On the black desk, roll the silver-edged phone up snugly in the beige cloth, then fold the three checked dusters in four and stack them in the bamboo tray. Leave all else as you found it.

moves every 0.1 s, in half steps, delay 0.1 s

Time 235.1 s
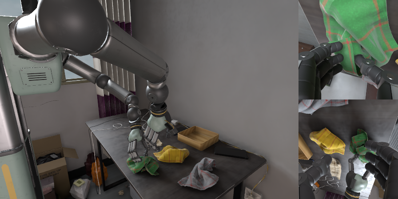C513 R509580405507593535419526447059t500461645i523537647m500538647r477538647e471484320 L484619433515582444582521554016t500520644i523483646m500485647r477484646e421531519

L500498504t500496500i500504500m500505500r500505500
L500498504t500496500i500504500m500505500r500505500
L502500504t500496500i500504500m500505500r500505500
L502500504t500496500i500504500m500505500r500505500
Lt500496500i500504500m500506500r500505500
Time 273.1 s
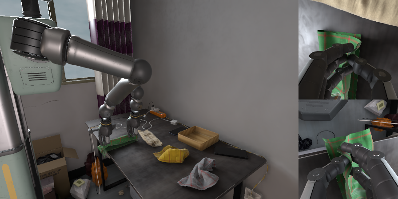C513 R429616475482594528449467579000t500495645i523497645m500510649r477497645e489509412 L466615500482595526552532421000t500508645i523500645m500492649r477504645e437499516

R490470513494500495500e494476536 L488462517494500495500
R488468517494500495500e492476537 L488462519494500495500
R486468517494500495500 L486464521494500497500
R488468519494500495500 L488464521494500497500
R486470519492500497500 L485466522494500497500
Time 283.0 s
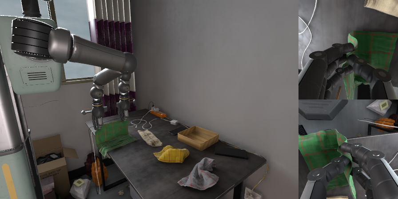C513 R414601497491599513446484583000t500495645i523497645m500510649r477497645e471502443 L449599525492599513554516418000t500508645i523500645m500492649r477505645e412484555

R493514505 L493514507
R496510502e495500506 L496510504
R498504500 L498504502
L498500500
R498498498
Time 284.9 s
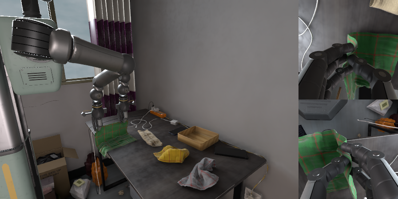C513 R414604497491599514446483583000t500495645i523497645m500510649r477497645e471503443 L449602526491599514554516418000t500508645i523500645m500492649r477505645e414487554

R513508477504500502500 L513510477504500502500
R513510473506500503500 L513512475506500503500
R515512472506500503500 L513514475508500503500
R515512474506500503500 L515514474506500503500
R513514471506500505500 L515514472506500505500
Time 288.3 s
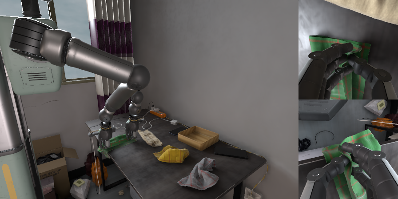C513 R428624475481594529448466578001t500492644i523505646m500511648r477504646e487514410 L463624504481594528552534422002t500510644i523493646m500490648r477497646e435507517

R500494498t500477500m500519499 L500494498m500479499
R500496496i500516500m500511499 L500494498t500512500i500488500r500483500
R500496498r500505500 L498494496t500507500r500490500
R500494498t500497500 L498494496
R500494498 L498494498t500502500
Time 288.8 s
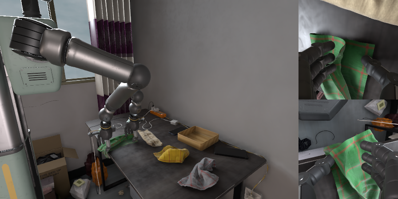C513 R429623475482594529448466578049t500466645i523531647m500532647r477532647e487514410 L464623503481594528552534422049t500534645i523468647m500467647r477469647e435506516

R500496498 L498494498
R498494498 L498494498
R498494498 L498494498
R500494498 L500494498
R500494498 L500494498
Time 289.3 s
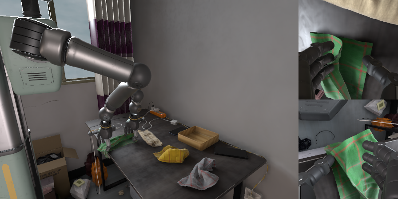C513 R429621474482594529448466578050t500466645i523533647m500533646r477532647e488513409 L464621503481594528552534422050t500535645i523467647m500467647r477467647e435506516

R500494498 L500494498
R500494496 L498494498
R500490496 L498490496
R500486496 L500484496
R500482496 L502480496
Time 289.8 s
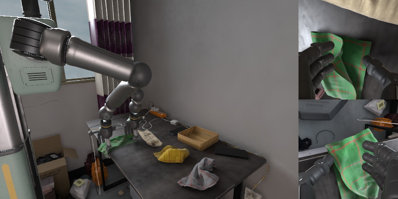C513 R430620473482594529448466578050t500466645i523533647m500533646r477532647e489511408 L464620502481594528552534422050t500535645i523467647m500467647r477467647e436504517

R501478494 L500476496
R500472496e508478499 L498472496
R500468496e508476499 L500468496
R500466496e508476497 L500466498
R500466498e508476497 L500466498e508470499
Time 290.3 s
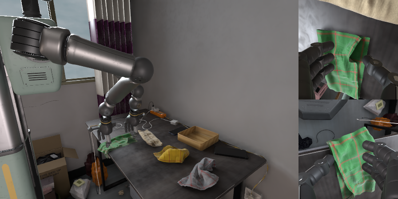C513 R430613472482594529448466578050t500466645i523533647m500533646r477532647e491506407 L465613501481594528552534422050t500535645i523467647m500467647r477467647e436499518

R498478500 L498478498
hold
L498498500
hold
Lt500501500i500498500m500499500r500498500
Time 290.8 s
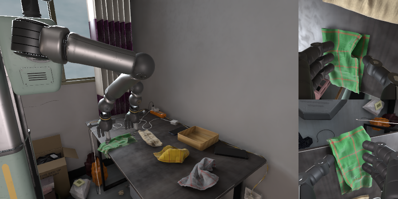C513 R430609472482594529448466578050t500466645i523533647m500533646r477532647e491504407 L466609501481594528552534422050t500535645i523467647m500467647r477467647e437496518

R500496496500496500500 L494494501500496498500t500505500i500495500m500495500r500495500
R505492491498492498500 L492490503498492496500i500495500r500495500
R510488487496490496500 L489486505495488493500
R510486483495484493500 L485482504493484493500
R514482479493480493500 L479478506493480491500
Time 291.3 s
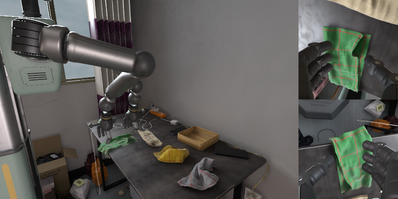C513 R432607470482595526442468575050t500466645i523533647m500533646r477532647e492501407 L464607501482595525558530425059t500539645i523463647m500463647r477463647e435494525

R517478476493476491500 L477474505491478489500
R521476472491474491500 L475474505489474487500
R523476472491472489500 L473474505489472487500
R523478474491470489500e502454514 L472476503487472487500
R521480472491470491500 L472476501487470487500
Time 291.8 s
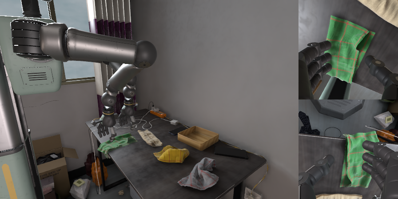C513 R438601463485598515423479561050t500466645i523533647m500533646r477532647e494490409 L458601502489599513577516439059t500540645i523463647m500462647r477462647e424491542

R521482474491470491500 L472482499489470487500
R523484474491470489500 L472486495489470487500t500501500i500498500m500498500r500498500
R525486475493472487500 L471492491491472487500t500505500i500495500m500495500r500495500
R523488474497472488500 L471496489493472487500t500506500i500494500m500494500r500494500
R523490474503470490500 L471498487495470487500
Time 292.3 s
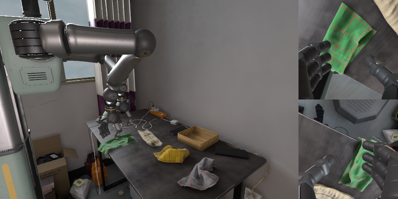C513 R445597456492600505408491538050t500466645i523533647m500533646r477532647e493481411 L451597501501600502593500462064t500541645i523460647m500460647r477460647e413492554

R525490475507468489500 L472498485500468486500
R525490477507468489500e510492469 L470500482502470486500
R523490476507468489500e511504457 L468500480502470486500
R525492477509468489500e514504451 L466500480502470486500
R525492479509470489500e510504447 L466500480502470486500
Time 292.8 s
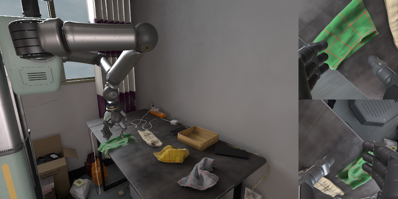C513 R452595450500600510400500508050t500466645i523533647m500533646r477532647e496480401 L443597497513599504599487490071t500545645i523457647m500456647r477457647e409496556

R527492479507470489500e511514439 L466502480502470486500
R527494479507470489500 L464502478502468486500e520512480
R526494481509470489500e505510434 L465502474501468488500e536504468
R526494481509468489500e503518424 L465502474501470488500e550496453
R528494481509468489500e498526415 L463504472502468486500e564494437
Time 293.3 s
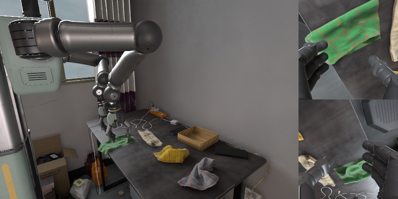C513 R460593445506598519403510479050t500466645i523533647m500533646r477532647e498483383 L434598491524597510595475519071t500545645i523457647m500456647r477457647e417498549

R528496483507470489500e493524417 L463504470502468486500e570502417
R526496485507470489500 L463504470502470486500e571504403
R524498487507472489500 L465504472501474488500e567500391
R519498490507476491500 L470504477501476490500e562486382
R515498492505480493500e488512448 L476504481501480492500e549480387
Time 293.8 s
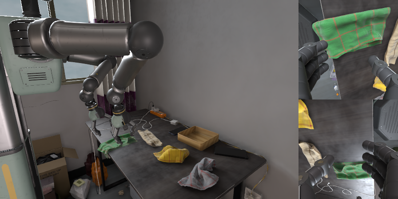C513 R467593441509596528413522455050t500466645i523533647m500533646r477532647e496486365 L425599483532593518583463542071t500545645i523457647m500456647r477457647e436498521

R511498495505486494500e487518456 L481502486501484494500e532482411
R506498497502490496500e489514469 L487500490500490496500e518490446
R502498500 L492500497e506494479
hold
hold
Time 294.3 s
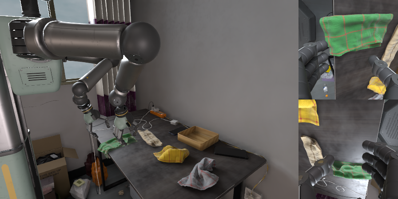C513 R470592439510595531419526447050t500466645i523533647m500533646r477532647e494488358 L423600480534591522577459549071t500545645i523457647m500456647r477457647e441495507

hold
hold
hold
R498498500 L496498500
L494498499
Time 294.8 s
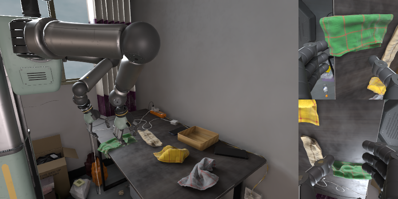C513 R470592439510595531419526447050t500466645i523533647m500533646r477532647e494488358 L423600480534591522577459549071t500545645i523457647m500456647r477457647e441495507

hold
hold
L498500500
hold
L496504500t500503500i500496500m500497500r500496500
L494510499
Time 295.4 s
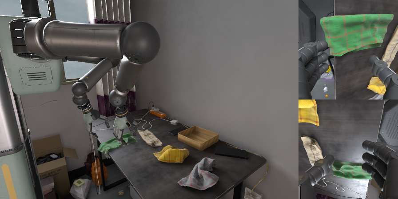C513 R470592439510595531419526447050t500466645i523533647m500533646r477532647e494488358 L422600480534591522577459549072t500546645i523456647m500456647r477456647e441496506

L492518499502500498500i500497500m500497500r500497500e504510484
L492526499e503510472
L492532497502498496500
L490538497500498496500
L492544499500500496500
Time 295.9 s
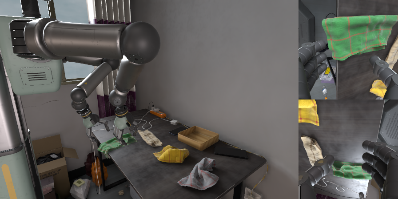C513 R470592439510595531419526447050t500466645i523533647m500533646r477532647e494489358 L421608479536590524576457549077t500548645i523453647m500453647r477453647e440502500

L494546501502500496500
L494544501502498496500
L496544500502498496500e483548512
L498546500e475552527
L498544502500500498500e476544532
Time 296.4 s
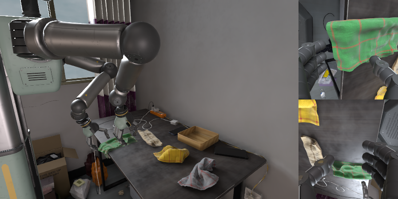C513 R470592439510595531419526447050t500466645i523533647m500533646r477532647e494489358 L421621480538589526574454549077t500548645i523453647m500453647r477453647e436515501

L502540504e481530530
L505534507e485518528
L509526507e489508529
L509516507e491502527
L505506507e494500521
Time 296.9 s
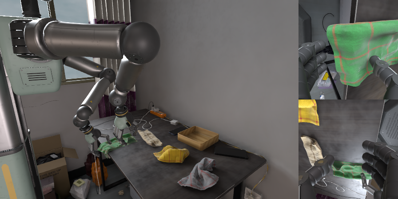C513 R470592439510595531419526447050t500466645i523533647m500533646r477532647e494489358 L423630481539588526574453549077t500548645i523453647m500453647r477453647e432521508

L500502502
hold
hold
L506496505500502498500e498494514
L513494512e497490526
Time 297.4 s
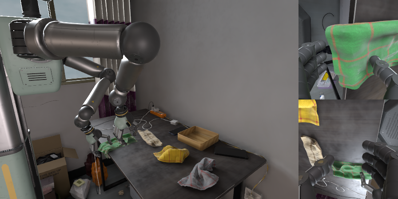C513 R470592439510595531419526447050t500466645i523533647m500533646r477532647e494489358 L424630482539588526574453548077t500548645i523453647m500453647r477453647e431520510

L517494514e496486532
L519494514t500498500i500501500m500502500r500502500e496486532
L517490512t500495500i500505500m500505500r500505500e497486530
L511488509e495490526
L506486505i500505500m500505500r500505500e493494523
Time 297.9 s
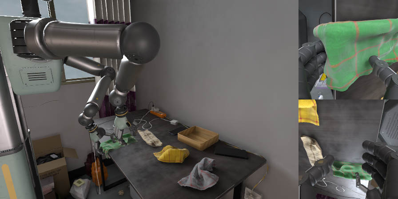C513 R470592439510595531419526447050t500466645i523533647m500533646r477532647e494489358 L429628485539588526574453548070t500545645i523457647m500457647r477457647e430518518

L500484502t500496500i500505500m500505500r500505500e492500519
L496482500t500496500i500505500m500505500r500505500
L494484499t500496500i500505500m500505500r500505500
L494484497t500496500i500505500m500505500r500505500
L494486497t500495500i500505500m500505500r500505500
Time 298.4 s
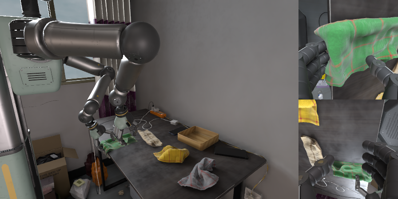C513 R470592439510595531419526447050t500466645i523533647m500533646r477532647e494489358 L428623485539588526574453548060t500540645i523462647m500462647r477462647e429518520

L492488497t500495500i500505500m500505500r500505500e505496493
L492488497t500495500i500505500m500505500r500505500e510492487
L492490497t500495500i500505500m500505500r500505500e507494489
L494492499t500495500i500505500m500505500r500505500e502496496
L496494500t500494500i500506500m500505500r500505500
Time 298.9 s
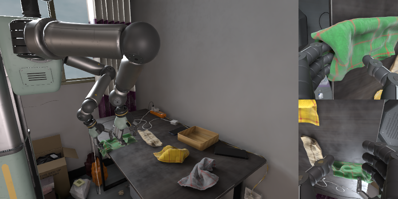C513 R470592439510595531419526447050t500466645i523533647m500533646r477532647e494488358 L427621484539588526574453548048t500534645i523468647m500468647r477468647e430517518

Lt500494500i500506500m500506500r500506500
L496500500t500494500i500506500m500506500r500506500
Lt500494500i500506500m500506500r500506500
L494502497t500494500i500506500m500506500r500506500
L492502497t500494500i500506500m500506500r500506500
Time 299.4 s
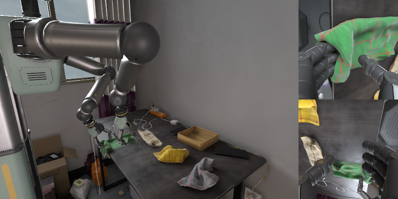C513 R470592439510595531419526447050t500466645i523533647m500533646r477532647e494488358 L427621484539588526574453548032t500526645i523476647m500476647r477477647e430517517

L492502497t500494500i500506500m500506500r500506500
L492502497t500494500i500506500m500506500r500506500
L492502497t500494500i500506500m500506500r500506500
Lt500494500i500506500m500506500r500506500
L494500497t500494500i500506500m500506500r500506500
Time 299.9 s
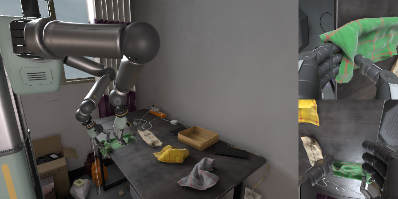C513 R470592439510595531419526447050t500466645i523533647m500533646r477532647e494488358 L425622483539588526574453548015t500518645i523485647m500485647r477485647e430519516

L492502497t500494500i500506500m500506500r500506500
L492502497t500494500i500506500m500506500r500506500
L492502497t500494499i500506499m500506499r500506499
L492502497t500494499i500506499m500506499r500506499
L492502497t500494500i500506500m500506500r500506500
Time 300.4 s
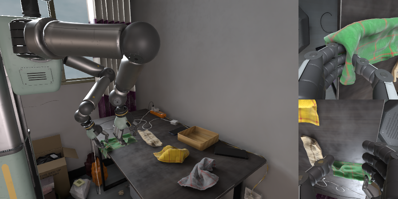C513 R470592439510595531419526447050t500466645i523533647m500533646r477532647e494488358 L424623482539588526574453548000t500510645i523493647m500493647r477493647e430521515

L492500497i500505500r500505500
L492500497t500494499i500505500m500507499r500505500
Li500502499m500505498r500502499
L496500500t500490496i500503499m500508497r500503499
Li500503499
hold
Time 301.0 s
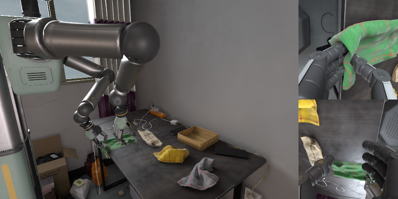C513 R470592439510595531419526447050t500466645i523533647m500533646r477532647e494488358 L423624482539588526574453548000t500509646i523500646m500492649r477500646e429522514

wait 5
L496496500
L494492497498500502500
L493486495498500504500e510482503
L490484497498500504500e516476498
L489480495495500506500e516470500
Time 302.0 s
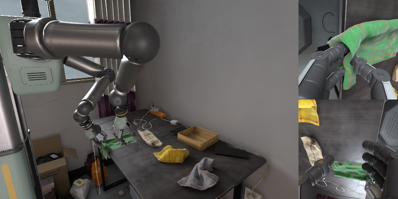C513 R470592439510595531419526447050t500466645i523533647m500533646r477532647e494489358 L422622481538589525575455549000t500509646i523501646m500492649r477501646e431519514

L487476492495498507500e517466506
L485474492495498509500e513466508
L485474492493500509500e513460508
L485472492493500509500e518452504
L483472492495500509500e513460508
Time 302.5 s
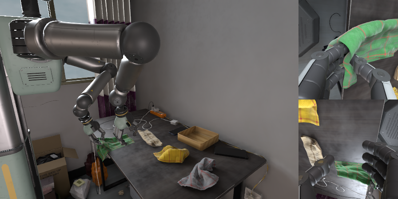C513 R470592439510595531419526447050t500466645i523533647m500533646r477532647e494489358 L419615479530593519578464552000t500509646i523501646m500492649r477501646e435509514

L483472492495500509500e506470519
L483472492493500511500e499472528
L485472492493500511500
L485474492493500509500
L485474492493500509500
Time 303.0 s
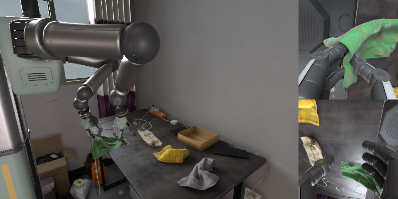C513 R470592439510595531419526447050t500466645i523533647m500533646r477532647e494489358 L415608476522597514581474553000t500509646i523501646m500492649r477501646e436502519

L487476494495500509500
L491480495495500507500
L491482495495500506500
L492486497498500504500
L494492499498500504500
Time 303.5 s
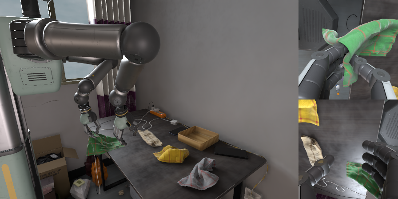C513 R470592439510595531419526447050t500466645i523533647m500533646r477532647e494489358 L412603475515598509582483554000t500509646i523501646m500492649r477501646e435497523

L494494499
L496498500
hold
hold
hold
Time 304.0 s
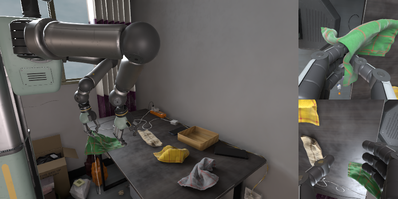C513 R470592439510595531419526447050t500466645i523533647m500533646r477532647e494489358 L412602474513599508582484555000t500509646i523501646m500492649r477501646e434497525

hold
L498498502
hold
L498500502
hold
hold
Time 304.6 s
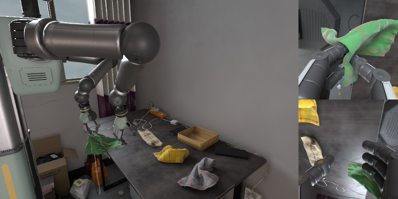C513 R470592439510595531419526447050t500466645i523533647m500533646r477532647e494489358 L412602475513599508582484555000t500509646i523501646m500492649r477501646e434497525

hold
R494498499t500497500i500503500m500503500r500504500 L494498497
R490500499t500495500i500505500m500505500r500506500 L490496497
R486500496502500502500t500495500 L487494494500500502500
R482500496t500499500i500501500m500501500r500501500 L485496492498500504500
R477502493500500502500t500497500i500503500m500503500r500502500 L485498490498502504500
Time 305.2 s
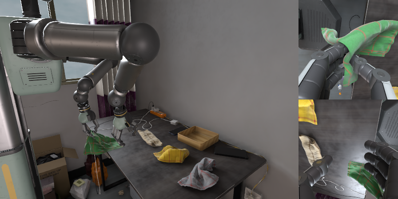C513 R468593439509594532419525447057t500462645i523537647m500537646r477537647e494489357 L410601473512599508582486555000t500509646i523501646m500492649r477501646e435497524

R475504493500498504500t500496500i500504500m500504500r500503500 L485498492498502504500
R475504493502498504500 L485504492498500504500
R473506493t500499500i500501500m500501500r500501500 L487508494498500504500
R473506493502500502500t500496500i500503500m500503500r500503500 L492512497497500506500
R473506493500500504500i500503500r500504500 L496516500495500506500
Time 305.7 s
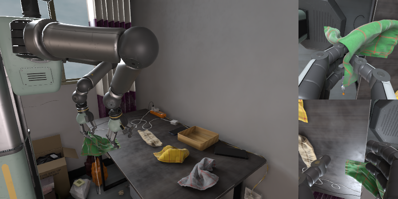C513 R461594437505594533419523447064t500459645i523540647m500540646r477540647e493492355 L407603471508600505583491554000t500509646i523501646m500492649r477501646e434500525

R475504491500500504500 L502518504495500507500
R475504493t500499500i500501500m500501500r500501500 L509516509493500509500
R475504493502498504500t500498500i500502500m500502500r500502500 L517512512493500511500
R476506495 L519508514492500513500
R480506496500500504500e500502502 L522506515490500513500e475480543
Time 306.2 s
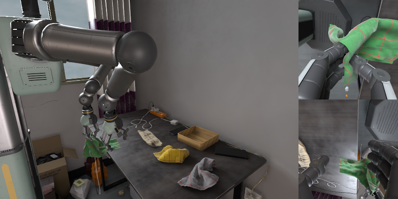C513 R455596434502594533418521446070t500456645i523543647m500543646r477543647e492495353 L410607473498600500584502555000t500509646i523501646m500492649r477501646e427499536

R484504496500500504500e501498506 L521502514491500511500
R490502499500500504500e502498502 L519500514493500509500
R492502499 L515498510493500507500
R494500499 L511498507495500506500
R494500499500500502500 L505498507498500504500
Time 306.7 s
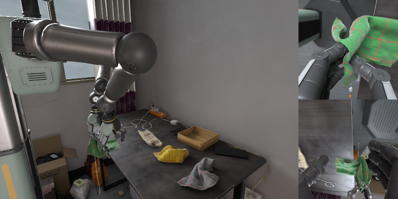C513 R452597434499595533418518446071t500455645i523544647m500544646r477544647e492495354 L415608477489599493583513554000t500509646i523501646m500492649r477501646e422496543

L502498502
hold
hold
L498500502
hold
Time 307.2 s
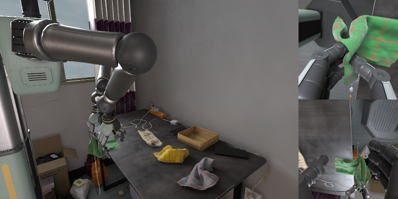C513 R452597434498595533418517446071t500455645i523544647m500544646r477544647e492495354 L416607477489599492583514554000t500509646i523501646m500492649r477501646e422495544

hold
hold
hold
L502500502500500502500
L506500505498500504500
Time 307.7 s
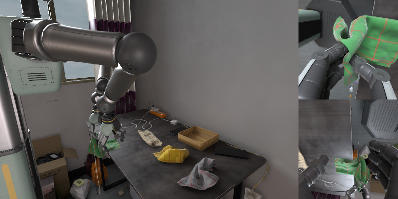C513 R452597434498595533418517446071t500455645i523544647m500544646r477544647e492495354 L416608477488599492583514554000t500509646i523501646m500492649r477501646e422495544

L509500507495500506500
L511500509495500506500
R498498502 L515502512495498507500
L519502514495498509500
L522504517493500511500
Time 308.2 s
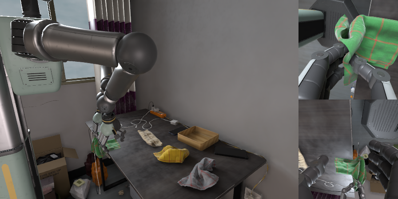C513 R452597434498595533418517446071t500455645i523544647m500544646r477544647e492495354 L420608480481598488581522554000t500509646i523501646m500492649r477501646e420494547

L524506517493500511500
L522506515493500509500
L522508515493500509500
L522510515495500509500
L522512515495500507500
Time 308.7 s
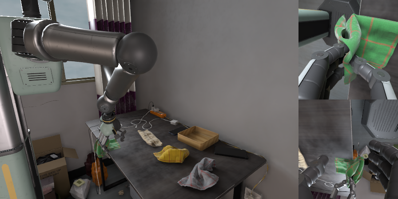C513 R452597434498595533418517446071t500455645i523544647m500544646r477544647e492495354 L426611484472594482578534552000t500509646i523501646m500492649r477501646e419495547

L521514514495500507500
L519516514495500507500
L517516514495500506500
L515514512495500506500
L513514510
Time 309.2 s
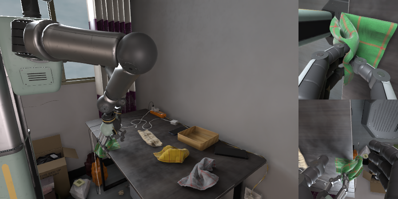C513 R452597434498595533418517446071t500455645i523544647m500544646r477544647e492495354 L432615488465591477576542550000t500509646i523501646m500492649r477501646e421498545

L509512507498500504500
L506508505
L502506504
L500504502500500500500
hold
